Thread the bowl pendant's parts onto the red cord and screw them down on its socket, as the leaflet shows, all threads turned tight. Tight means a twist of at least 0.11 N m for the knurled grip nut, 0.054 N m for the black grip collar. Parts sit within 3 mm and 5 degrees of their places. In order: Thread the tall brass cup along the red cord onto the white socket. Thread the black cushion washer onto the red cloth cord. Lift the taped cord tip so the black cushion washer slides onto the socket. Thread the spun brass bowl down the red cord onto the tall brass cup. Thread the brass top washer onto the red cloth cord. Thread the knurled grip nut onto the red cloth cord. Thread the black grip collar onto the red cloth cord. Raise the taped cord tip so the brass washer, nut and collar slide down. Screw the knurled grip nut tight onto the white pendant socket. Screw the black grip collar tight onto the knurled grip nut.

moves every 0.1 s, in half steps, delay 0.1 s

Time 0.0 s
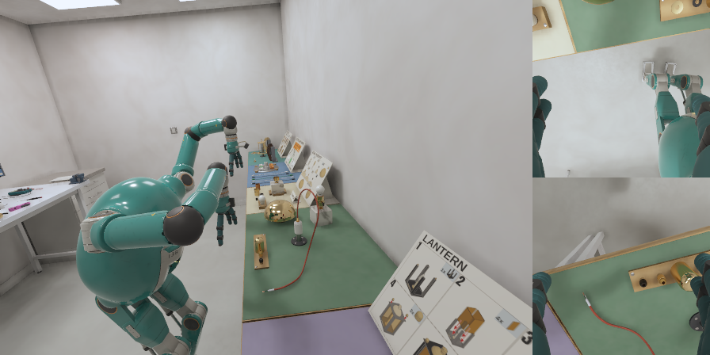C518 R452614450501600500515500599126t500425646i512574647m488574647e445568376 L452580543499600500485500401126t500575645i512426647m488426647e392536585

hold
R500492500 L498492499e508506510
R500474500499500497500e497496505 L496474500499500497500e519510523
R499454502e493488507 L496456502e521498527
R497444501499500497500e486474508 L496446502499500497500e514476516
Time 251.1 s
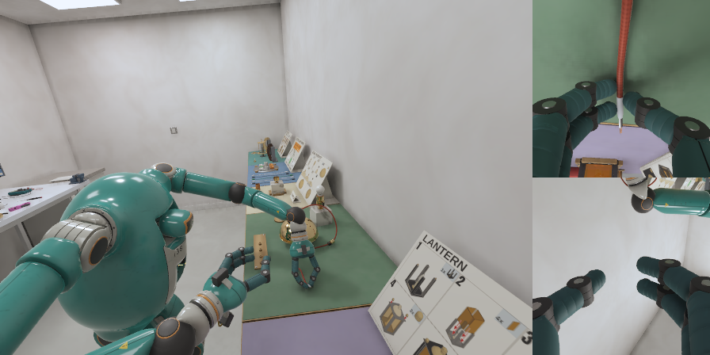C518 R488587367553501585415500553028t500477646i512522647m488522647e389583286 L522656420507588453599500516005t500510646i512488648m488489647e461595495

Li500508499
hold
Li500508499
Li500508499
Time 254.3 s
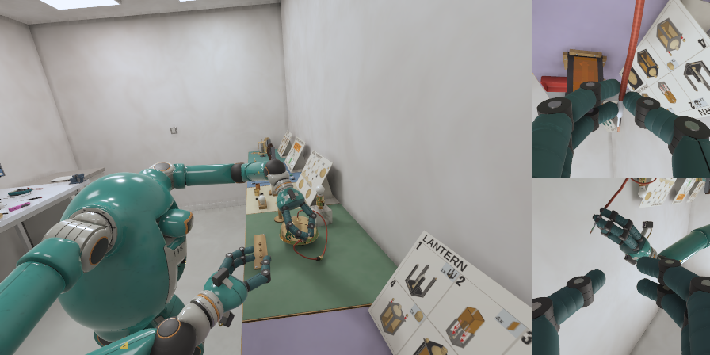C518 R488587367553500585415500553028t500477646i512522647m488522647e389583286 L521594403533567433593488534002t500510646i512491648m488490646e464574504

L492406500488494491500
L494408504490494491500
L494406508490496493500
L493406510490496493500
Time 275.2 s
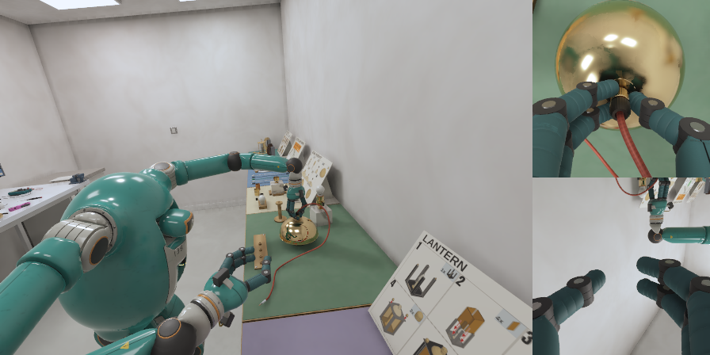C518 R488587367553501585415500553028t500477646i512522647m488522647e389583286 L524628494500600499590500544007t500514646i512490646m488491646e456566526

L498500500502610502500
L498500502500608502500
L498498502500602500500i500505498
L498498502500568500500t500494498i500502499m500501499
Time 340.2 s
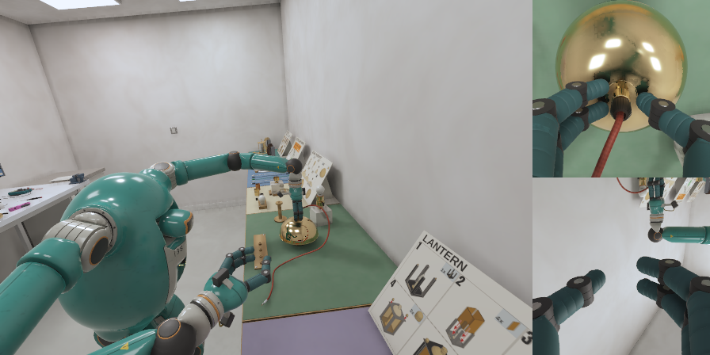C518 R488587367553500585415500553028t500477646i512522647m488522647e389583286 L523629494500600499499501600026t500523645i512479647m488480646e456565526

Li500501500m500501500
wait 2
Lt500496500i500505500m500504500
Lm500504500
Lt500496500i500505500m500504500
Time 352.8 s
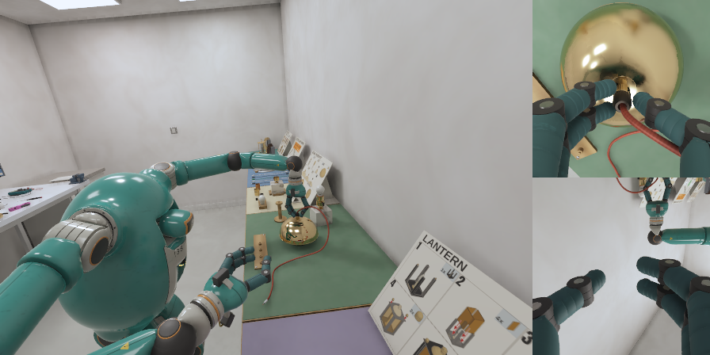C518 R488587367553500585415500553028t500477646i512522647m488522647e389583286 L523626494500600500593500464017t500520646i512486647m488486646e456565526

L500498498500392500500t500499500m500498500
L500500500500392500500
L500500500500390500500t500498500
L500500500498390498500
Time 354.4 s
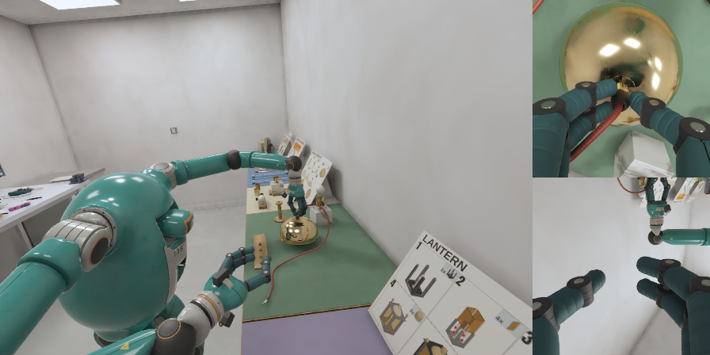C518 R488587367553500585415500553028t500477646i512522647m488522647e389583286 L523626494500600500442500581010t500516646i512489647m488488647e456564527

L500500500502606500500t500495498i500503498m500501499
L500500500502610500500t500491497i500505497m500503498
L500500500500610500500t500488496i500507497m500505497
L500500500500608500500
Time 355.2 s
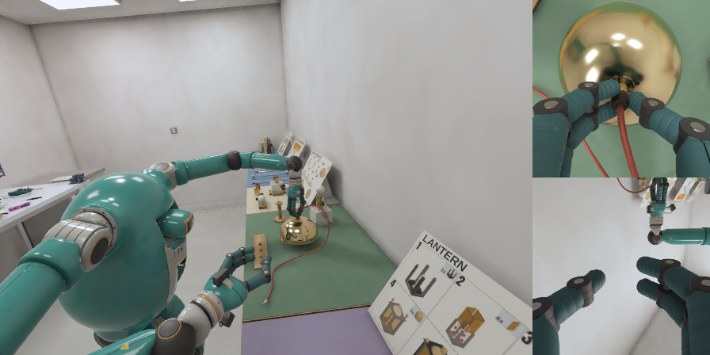C518 R488587367553500585415500553028t500477646i512522647m488522647e389583286 L524626494500600500579500561006t500514645i512491646m488490646e456565526

L498500500500610500500
L498498500502608500500
L498500500502608500500
L498500500500602500500t500493497i500505498m500504498
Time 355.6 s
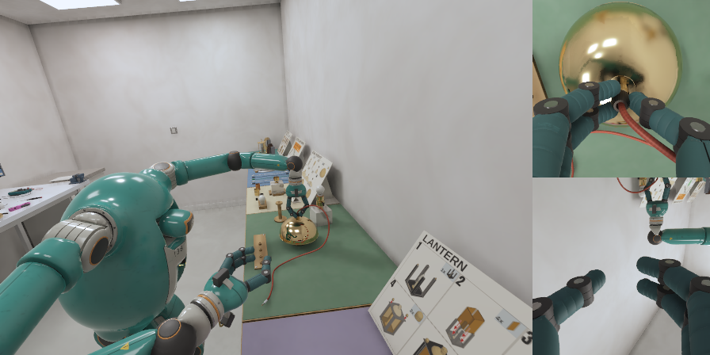C518 R488587367553500585415500553028t500477646i512522647m488522647e389583286 L524626494500600500599500483007t500514646i512491646m488490646e456565526

L498500502500566500500t500498499i500502499m500501499
L498500502500528500500t500501500i500499500m500499500
L498500500500510500500t500502500i500498500m500498500
L500500500500506500500t500503500i500496500m500496500
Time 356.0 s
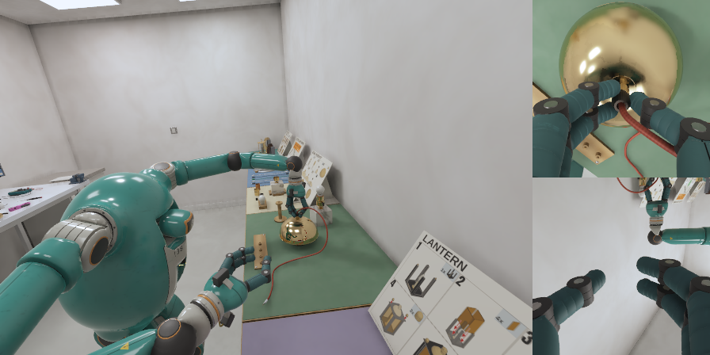C518 R488587367553500585415500553028t500477646i512522647m488522647e389583286 L523626494500600500578500437008t500516646i512491646m488490646e456565526

L500500500500504500500t500504500i500495500m500495500
Lt500506499i500491500m500492500
Lt500506499
hold
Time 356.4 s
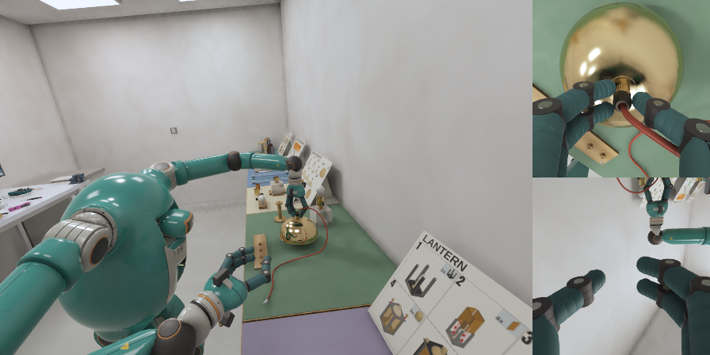C518 R488587367553500585415500553028t500477646i512522647m488522647e389583286 L523626494500600500576500435017t500520646i512486646m488485646e456565526

Lt500502500
hold
L500500500500476500500
L500500500500432500500t500499500
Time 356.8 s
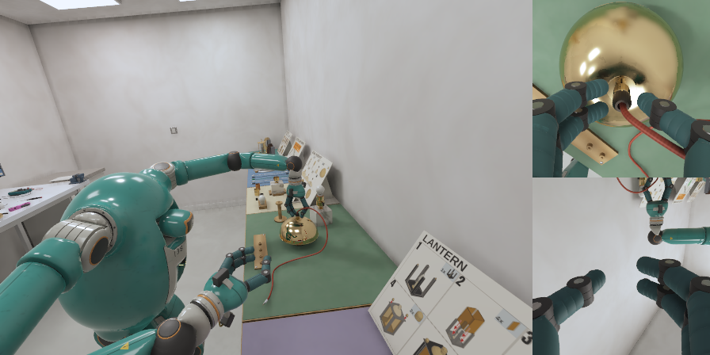C518 R488587367553500585415500553028t500477646i512522647m488522647e389583286 L523626494500600500578500437026t500524645i512481646m488481646e456565526

L500500500500402500500
L500500500500392500500t500498500
L500500500500392500500e500492498
L500500500500390500500
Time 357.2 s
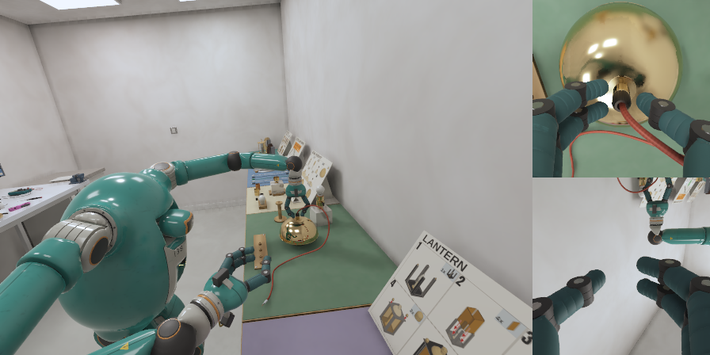C518 R488587367553500585415500553028t500477646i512522647m488522647e389583286 L523626494500600500600500504025t500522645i512480646m488481646e456565526

L500498500500392500500
L500500500498390500500
L500500500498392500500
L500500500500390500500
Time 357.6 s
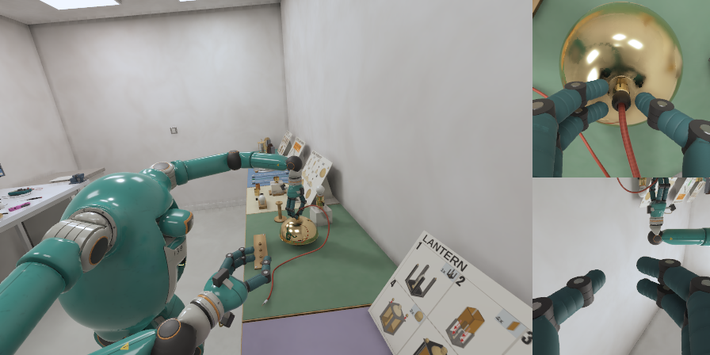C518 R488587367553500585415500553028t500477646i512522647m488522647e389583286 L523626494500600500566500576024t500521645i512480646m488481646e456564526

L500500500500390500500
L500498500500390500500
L500500500500390500500t500496500i500504500m500504500
L500500500500392500500
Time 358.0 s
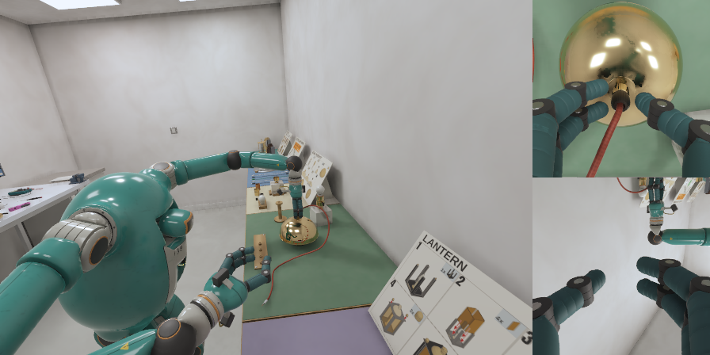C518 R488587367553500585415500553028t500477646i512522647m488522647e389583286 L523626494500600500489500599024t500521645i512480646m488481646e456564526

L500500500498414498500t500496500i500504500
L500500500498454498500t500496500i500504500m500504500
L500500500500484500500t500496500i500504500m500504500
L500500500500492502500t500496500i500504500
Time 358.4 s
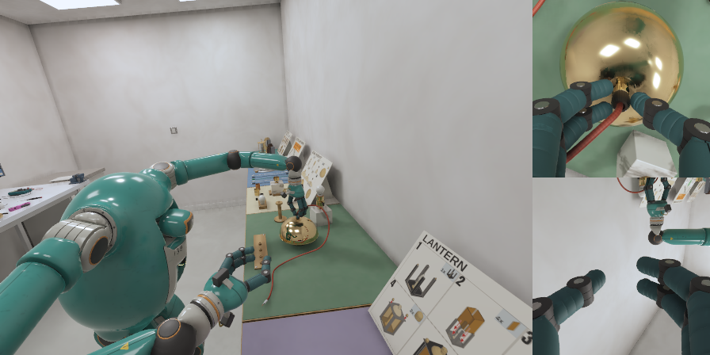C518 R488587367553500585415500553028t500477646i512522647m488522647e389583286 L523626494501600500441501581014t500516645i512485646m488485646e455564527

L500500500500520500500t500501500i500504500m500504500
L500500500500566500500i500504500m500504500
L500500500500598500500i500505500
L500500500502608500500i500505500m500498500
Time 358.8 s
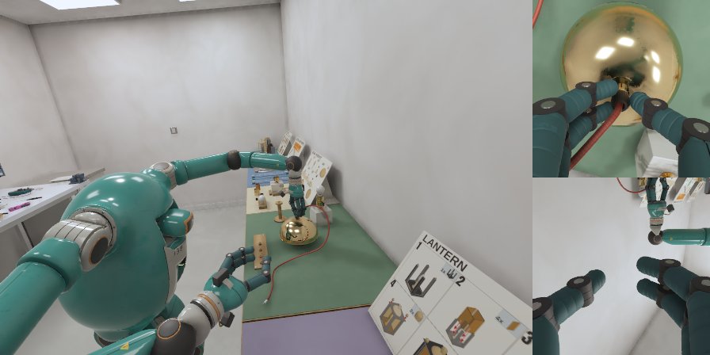C518 R488587367553500585415500553028t500477646i512522647m488522647e389583286 L523626494500600499469501595011t500517645i512489647m488489646e456564527

L500500500502608500500i500501500m500499500
L500500500500608500500t500496499i500502498m500502499
L500500502500610500500t500493498i500504498m500506499
L500500500502610500500t500491497i500506497m500507498
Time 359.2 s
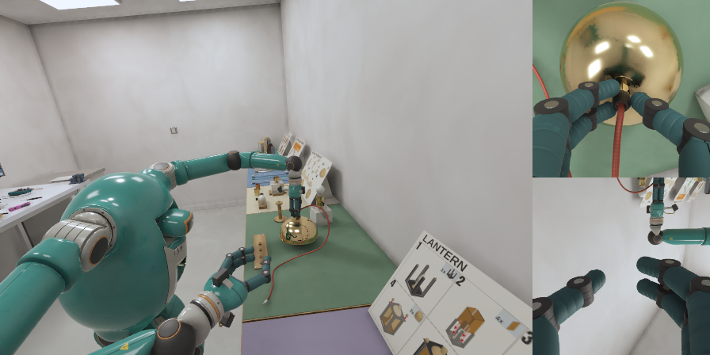C518 R488587367553500585415500553028t500477646i512522647m488522647e389583286 L523626494500600499548500588009t500516645i512491646m488489646e456565526

L500500500502612500500
L500500500500608500500i500506498m500507498
L500500500500608500500m500506498
L500500500502610500500
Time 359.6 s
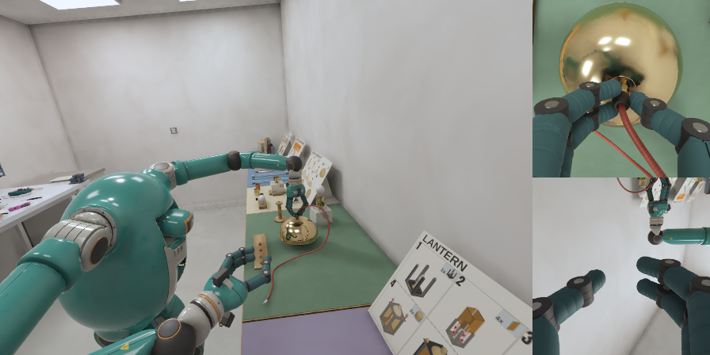C518 R488587367553500585415500553028t500477646i512522647m488522647e389583286 L523626494500600500597500524007t500515645i512492646m488491646e456565526

L500500500502610500500t500492497i500505498
L500500500500610502500
L500500500500584502500t500496499i500502499m500503499
L498500500500544500500t500501500i500501500m500501500
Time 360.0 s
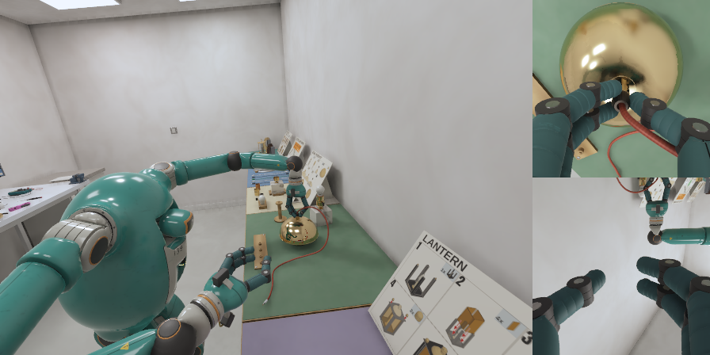C518 R488587367553500585415500553028t500477646i512522647m488522647e389583286 L524626494499600500585500447007t500515645i512492646m488491646e456565526

L498500500500518498500t500502500i500498500m500498500
L500502500500508500500t500503500i500497500m500497500
L500500500500480500500t500503500i500496500m500495500
L500500498500434500500t500506500i500490500m500490500
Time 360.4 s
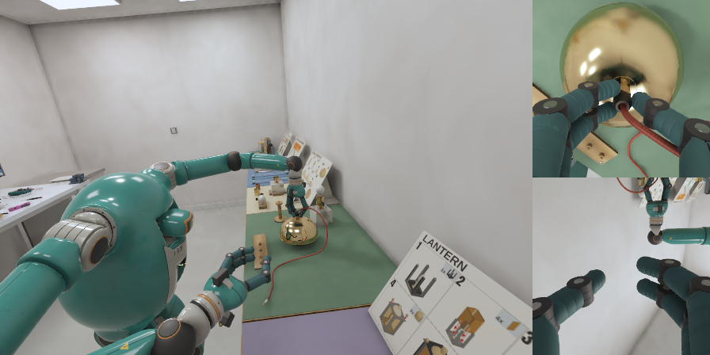C518 R488587367553500585415500553028t500477646i512522647m488522647e389583286 L523626494500600500578500437011t500518645i512490646m488489646e456565526

L500500498500402500500t500507500i500491500
L500500500500394500500t500504500m500494500
L500500500500392500500t500499500e500492500
L500500500500392500500i500498500
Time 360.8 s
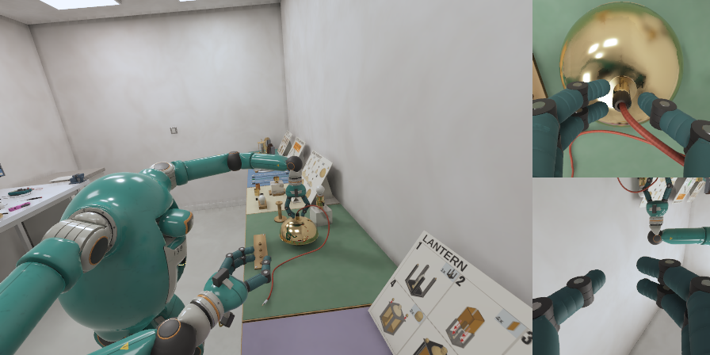C518 R488587367553500585415500553028t500477646i512522647m488522647e389583286 L523626494500600500600500503026t500524645i512482646m488480646e456565526

L500498500500392500500
L500498500500390500500
L500500500500390500500
L500500500500390500500
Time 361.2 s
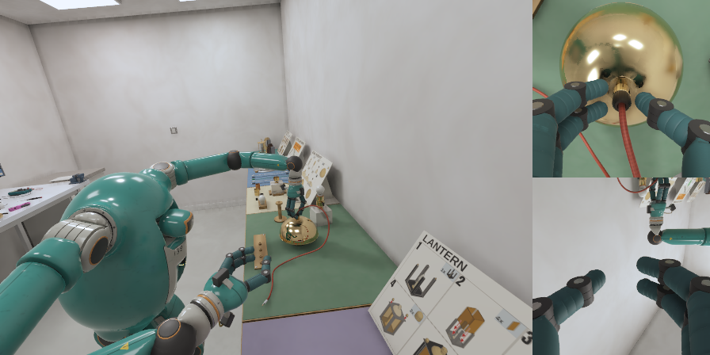C518 R488587367553500585415500553028t500477646i512522647m488522647e389583286 L523626494499600500565500576024t500521645i512480646m488480647e456564526

L500500500498390498500
L500500500498390498500
L500500502500392500500
L500500500500392500500
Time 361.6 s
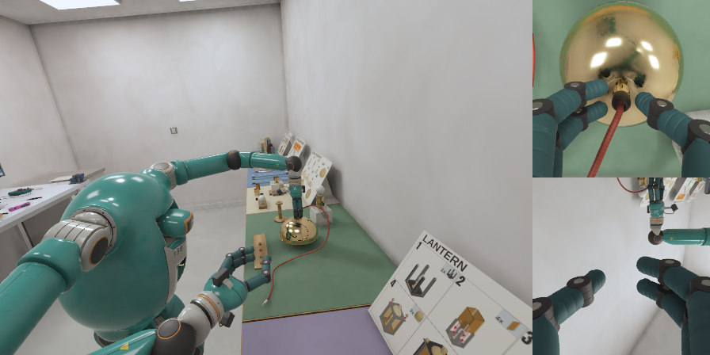C518 R488587367553500585415500553028t500477646i512522647m488522647e389583286 L523626494500600500488500599024t500521645i512480646m488480647e455564527

L502500500500416500500
L500500500500458500500
L500500500
hold
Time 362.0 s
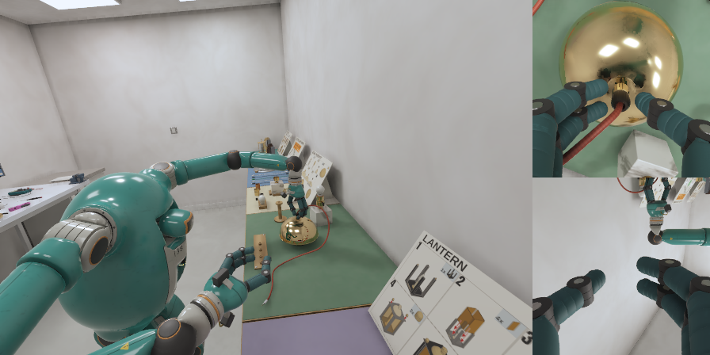C518 R488587367553500585415500553028t500477646i512522647m488522647e389583286 L523626494500600500443500582024t500521645i512480646m488480647e456564526

hold
hold
Lt500495500i500504500m500505500
hold
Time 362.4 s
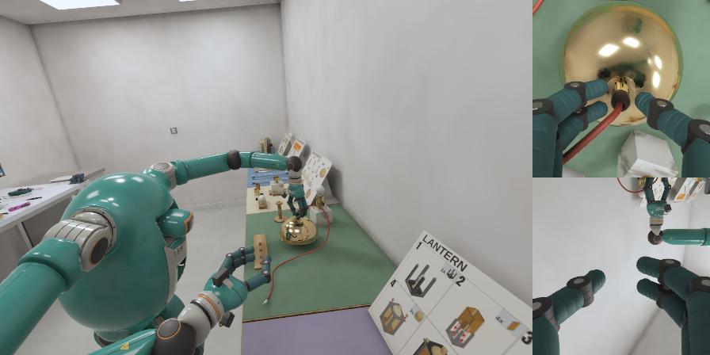C518 R488587367553500585415500553028t500477646i512522647m488522647e389583286 L523626494500600500444500583024t500521645i512480646m488480647e456564526

Lt500495500
Lt500495500i500504500m500505500
Lt500495500i500504500m500505500
Lt500500499i500504500m500505500
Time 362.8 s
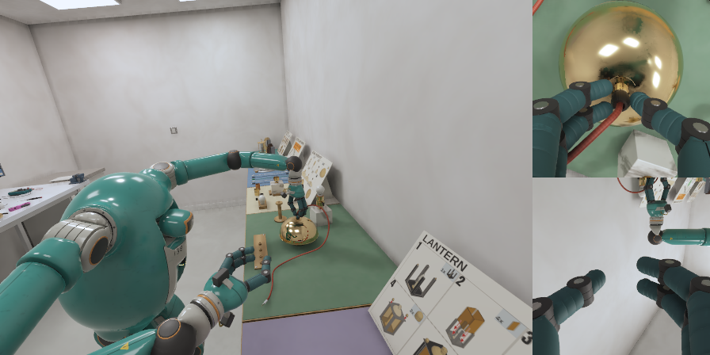C518 R488587367553500585415500553028t500477646i512522647m488522647e389583286 L523626494500600500444500583014t500516646i512485646m488486647e456564526

Lt500501500i500504501m500505500
Li500504501m500505500
Li500505500m500505500
Li500506500m500500499
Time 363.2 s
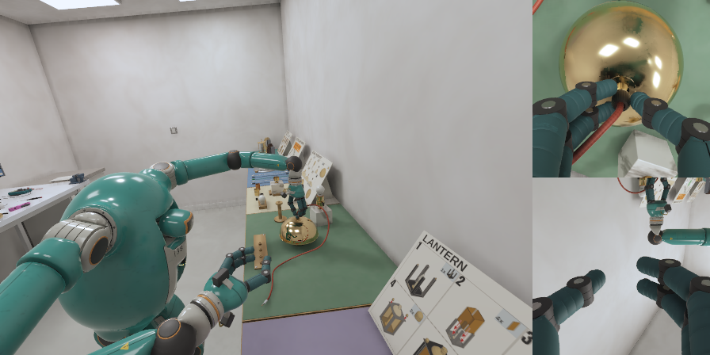C518 R488587367553500585415500553028t500477646i512522647m488522647e389583286 L523626494500600500444500583010t500517646i512489647m488490647e456564526

Li500504499m500499499
Lt500494498i500505498m500505498
Lt500490496i500507496m500509497
Lt500489496i500508496
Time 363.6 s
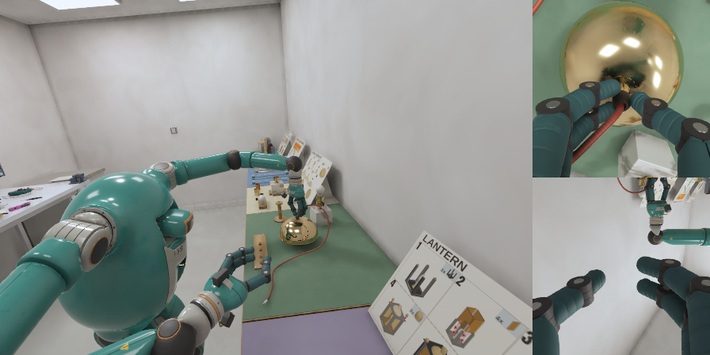C518 R488587367553500585415500553028t500477646i512522647m488522647e389583286 L523626494500600500444500583008t500516646i512491647m488491646e456564526

L500500502500496500500i500507497m500508497
L500498500500490500500
L500498500500514500500
L500500500500564500500
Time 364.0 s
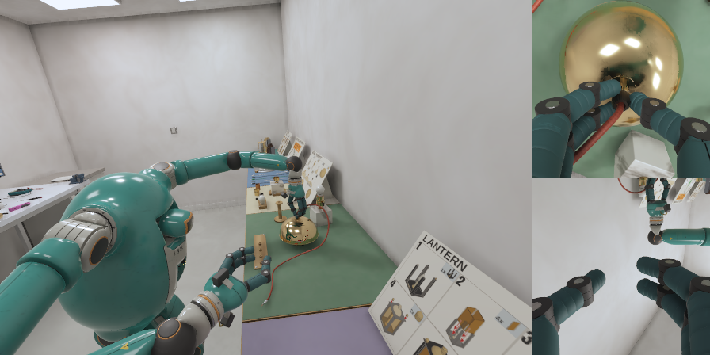C518 R488587367553500585415500553028t500477646i512522647m488522647e389583286 L523626494500600500442500581006t500515645i512492647m488491646e456564526

L500500500500598500500
L500500500500606500500i500508497m500508497
L500500500500610500500t500489495i500509496m500509496
L498500500502610500500t500488495i500510496m500510496
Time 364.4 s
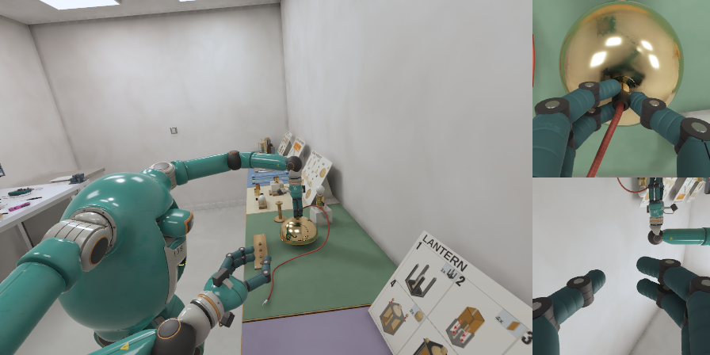C518 R488587367553500585415500553028t500477646i512522647m488522647e389583286 L524626494500600499509501600006t500515645i512491647m488492646e456565526

L498500500502610500500i500510495
L500500500502608502500t500487495
L500500500500610502500
L500498500500610500500
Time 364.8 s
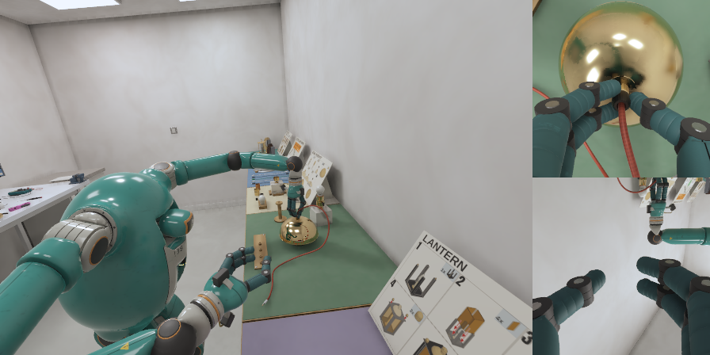C518 R488587367553500585415500553028t500477646i512522647m488522647e389583286 L524626494499600500579500561005t500515645i512491646m488493646e456565526

L498498502500608500500
L498500502502610500500
L500500500502610500500
L500500500500610500500
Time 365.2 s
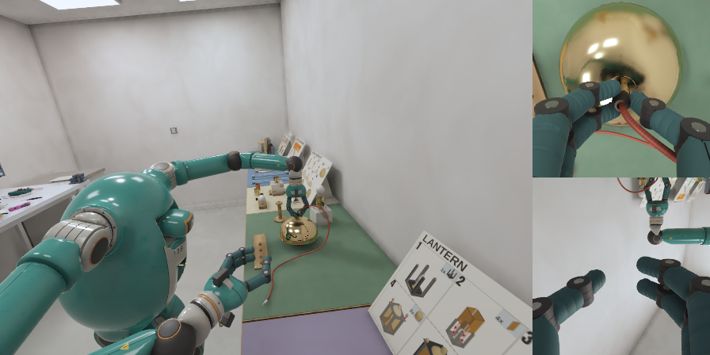C518 R488587367553500585415500553028t500477646i512522647m488522647e389583286 L523626494500600500599500483005t500515645i512492646m488493646e456565526

L500500502500586500500t500494497i500505498m500505498
L500498502500546500500t500501500i500501500m500500501
L500498500500518500500t500502500i500499500m500498500
L500500500500508500500t500502500i500497500m500497500
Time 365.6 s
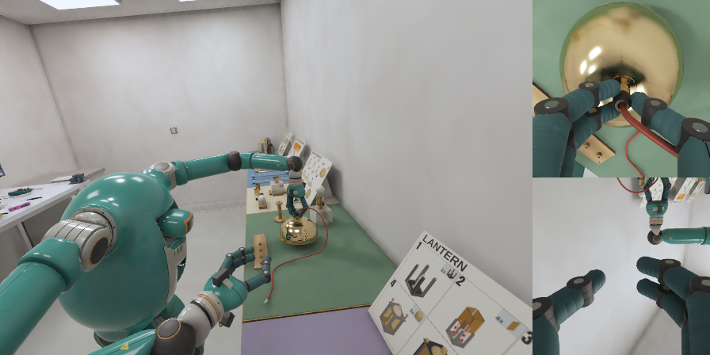C518 R488587367553500585415500553028t500477646i512522647m488522647e389583286 L523626494500600500577500437008t500517646i512491647m488492647e456565526

L500500500500480500500t500503499i500496499m500496499
L500500500500434500500t500507500i500490500m500489500
L500500500500402500500t500507500m500487500
L500500498500392500500m500491500
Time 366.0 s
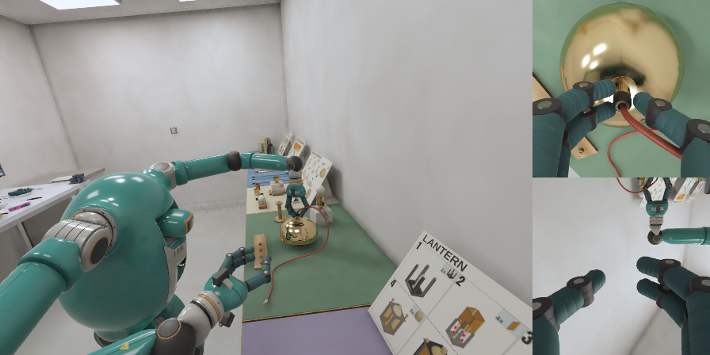C518 R488587367553500585415500553028t500477646i512522647m488522647e389583286 L523626494499600500593500463019t500521645i512485646m488486646e456565526

L500500500500390500500t500501500m500496500
L500500500500390500500t500497500e500492500
L500500500500392500500m500501500
L500500500500392500500
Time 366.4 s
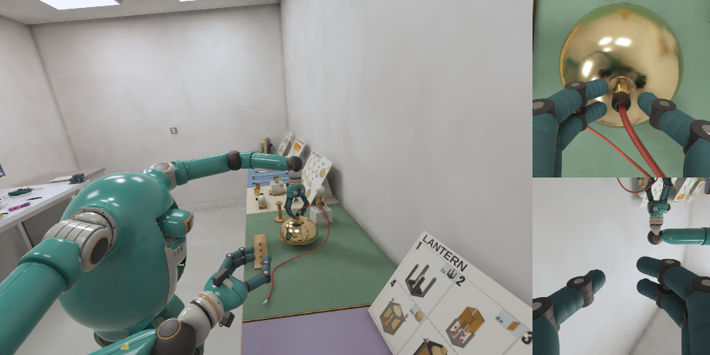C518 R488587367553500585415500553028t500477646i512522647m488522647e389583286 L523626494499600500590501544026t500523646i512480647m488479646e456565526

L500500500500392500500
L500498500500390498500
L500498500500390498500
L500500500498392500500
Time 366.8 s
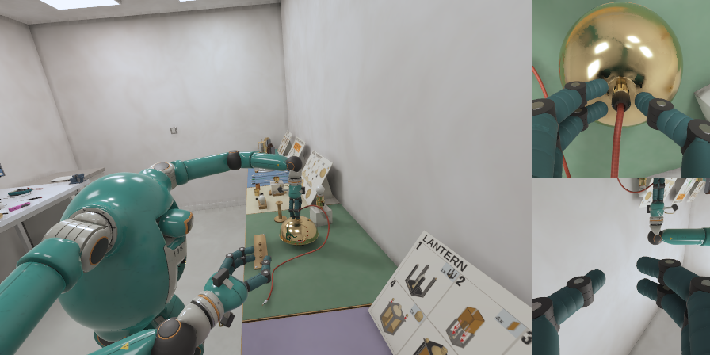C518 R488587367553500585415500553028t500477646i512522647m488522647e389583286 L523626494500600500529500596024t500521646i512480647m488480646e456564526

L500500500498392500500t500495500i500505500m500504500
L500500500500392500500
L500500500500414500500t500495500i500505500m500504500
L500500500500456500500t500495500i500505500m500504500
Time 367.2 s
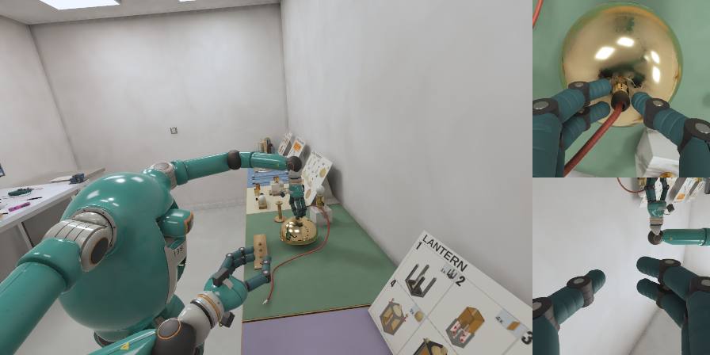C518 R488587367553500585415500553028t500477646i512522647m488522647e389583286 L523626494500600500452500588017t500517646i512484647m488483646e456564526

L500500500500486500500t500495500i500505500m500504500
L500500500500496500500t500499500i500505500m500504500
L502500500500518500500t500501500i500506500m500505500
L502500500500556500500i500506499m500505500
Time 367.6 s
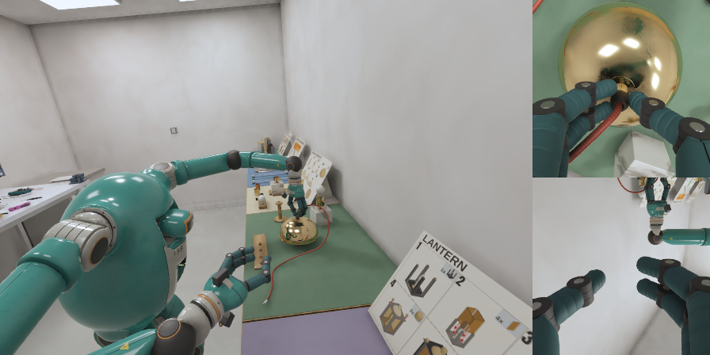C518 R488587367553500585415500553028t500477646i512522647m488522647e389583286 L523626494500600500443500582010t500515646i512488647m488487646e456564526

L500500500500584500500i500501499m500505500
L500500500500594500500m500505500
L500500500500594500500t500495498i500504498m500502499
L498500500500594500500t500490496i500508497m500504497
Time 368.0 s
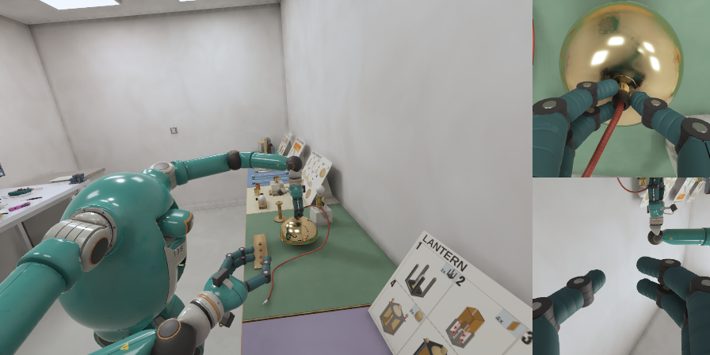C518 R488587367553500585415500553028t500477646i512522647m488522647e389583286 L524626494500600500501500600009t500517646i512489647m488492647e456564526

L498500500502592500500t500486494i500512496m500507496
L500500500502594500500t500486494m500508496
L500500500500572500500t500487495
L498500500500534500500
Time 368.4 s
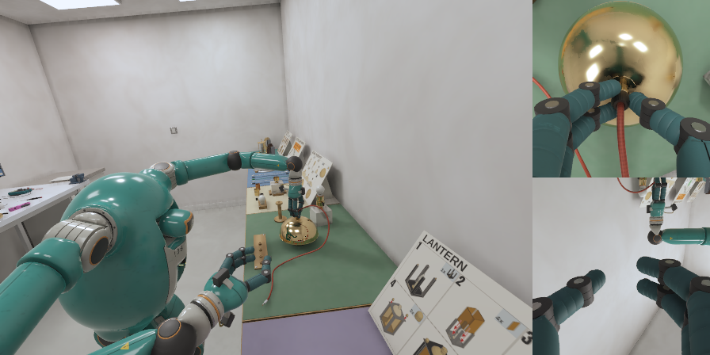C518 R488587367553500585415500553028t500477646i512522647m488522647e389583286 L524626494500600500564500577005t500514645i512491646m488492646e456565526

L498498500500510500500i500510496
hold
hold
L498500500500516500500
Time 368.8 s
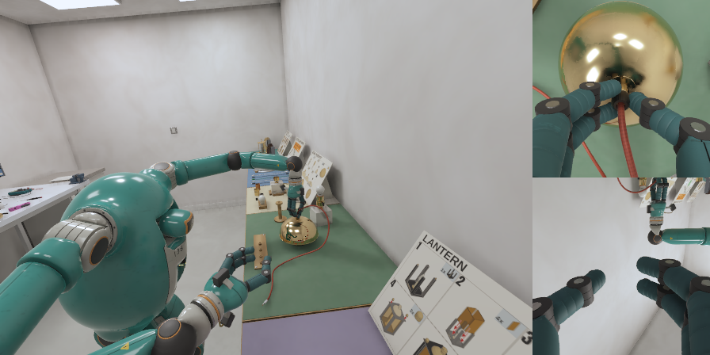C518 R488587367553500585415500553028t500477646i512522647m488522647e389583286 L524626494500600500571500571005t500514645i512492646m488492646e456565526

L500500500500530500500
L500500500500522500500
hold
L498498500500502500500
